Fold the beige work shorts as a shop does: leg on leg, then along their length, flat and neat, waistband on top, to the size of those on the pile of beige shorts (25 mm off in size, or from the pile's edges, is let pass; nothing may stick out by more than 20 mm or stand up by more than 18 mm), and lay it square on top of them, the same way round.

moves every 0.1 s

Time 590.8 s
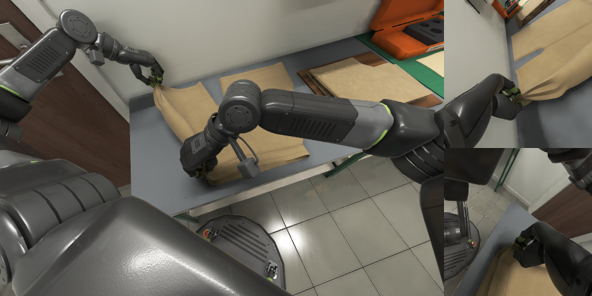C560 R481596284500600500403500475000t516541622i521557626m504556625r487552622l472553609e578553273 L432588366500600500412500453003t516458621i521441625m504440624r487443622l473442609e378549287 E529552

R509485500e505488499 L516474503500499500500t501487495r500501500
R509486501l500499500e506484499 L517475503500498500500
R510486501r500499500e506486498 L518475504i500510497r500501500l500501500
R511486502e506491498 L519477504r500502500
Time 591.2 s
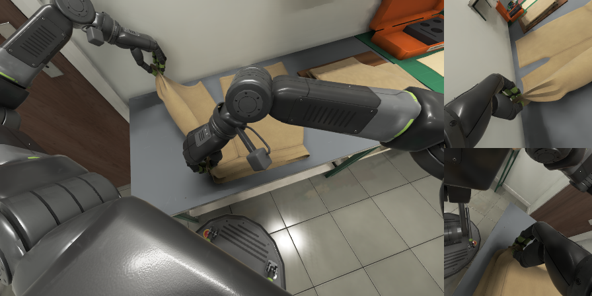C560 R484591285500600500403500475000t516541622i521557626m504556625r487551622l472553609e581548272 L438578368500600500413500451003t516458622i521440625m504440624r487443622l473442609e381544292 E529552

R511487502 L520477504500499500500m501504499
R512488502 L521479504500498500500t501486494i499511496
R512488502 L522479505
R513488502 L523480505m500504498
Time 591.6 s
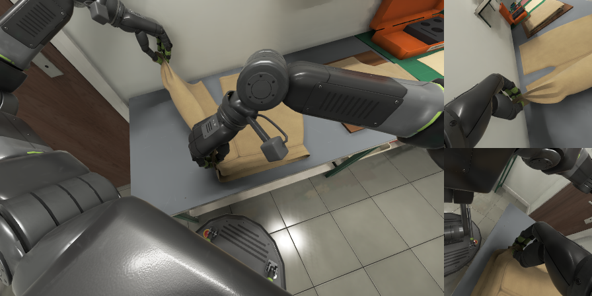C560 R489586286500600500403500475000t516541622i521557626m504556625r487551622l472552609e585546271 L447570370500600499414500450002t516458622i521441625m504441625r487445622l473443609e385537296 E529552

R513489502 L524482505500499500500
R513490503 L525483505501498500500l500501500
R514491503 L525484506
R515491503 L526485506500499500500
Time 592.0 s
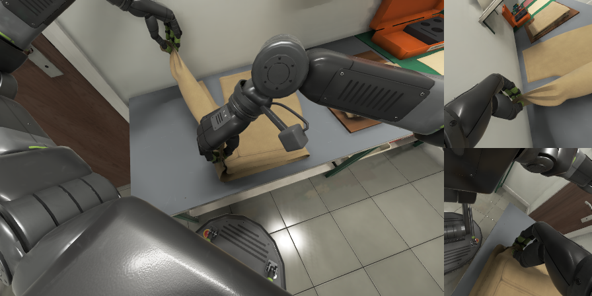C560 R494582288500600500403500475000t516541622i521557626m504556625r487551622l472552609e588545269 L456563373500600500414500448002t516458622i521441625m504441624r487445622l473443609e390530301 E529552

R515491502 L527486506500499500500
R515492503 L527488506500498500500e517489514
R515493503 L527489506
R515495503 L527491507
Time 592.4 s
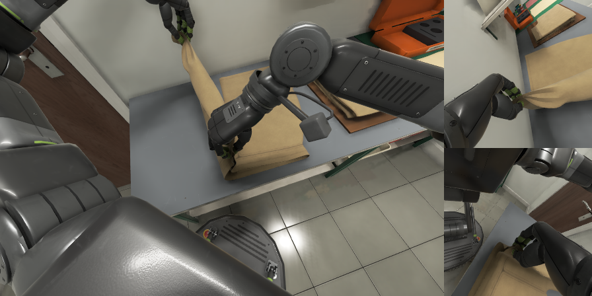C560 R500579290500600500403500475000t516541622i521557626m504556625r487551622l472552609e592544267 L467559376500600499415499447002t516458622i521441625m504441624r487445622l473444609e397525307 E529552

R515495503 L528491507501499500500
R516495503 L529492507501498500500
R516496503 L529494506
R516497503 L529496506500498500500
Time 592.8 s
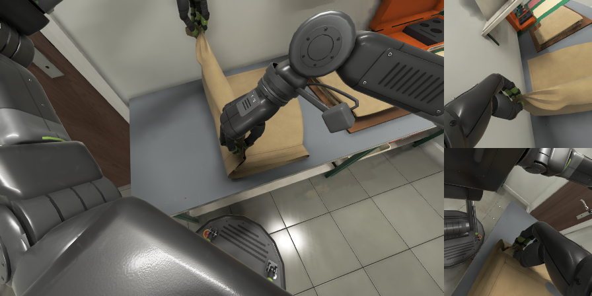C560 R506578291500600500403500475000t516541622i521557626m504556625r487551622l472552609e595545265 L478557379499600500416499445002t516458622i521441625m504441624r487445622l473444609e405520312 E529552

R516498503 L529497506
R516499503 L528499507
R516500503e508499494 L529500507501499499500
R516500503 L529501507501498499500
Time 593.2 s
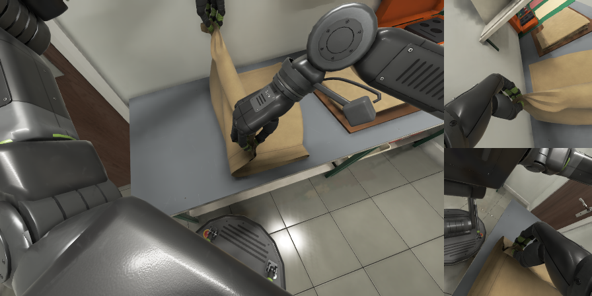C560 R512578293500600500403500475000t516541622i521557626m504556625r487551622l472552609e599545262 L489557383499600500417499444002t516458622i521441625m504441624r487445622l473444609e414517316 E529552

R513500503 L525501505
R508500501 L514500502
hold
hold
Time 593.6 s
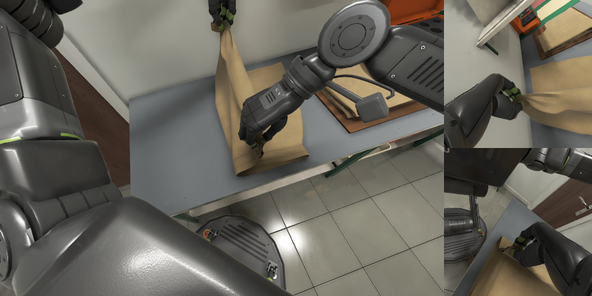C560 R516578294500600500403500475000t516541622i521557626m504556625r487551622l472552609e600545261 L496558385500600500418500443002t516458622i521441625m504441624r487445622l473444609e419516318 E529552

hold
hold
hold
hold
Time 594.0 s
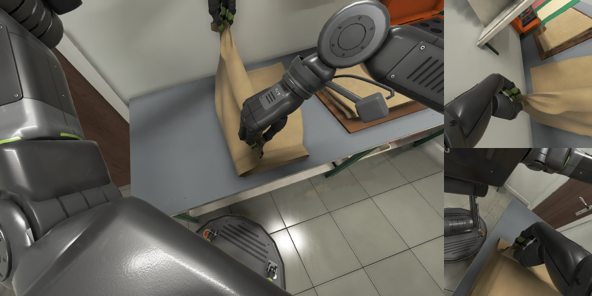C560 R516578294500600500403500475000t516541622i521557626m504556625r487551622l472552609e600545261 L496558385500600500418500443002t516458622i521441625m504441624r487445622l473444609e419516318 E529552

R501499499
hold
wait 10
R500499498 L499499498
R499499498 B501499500
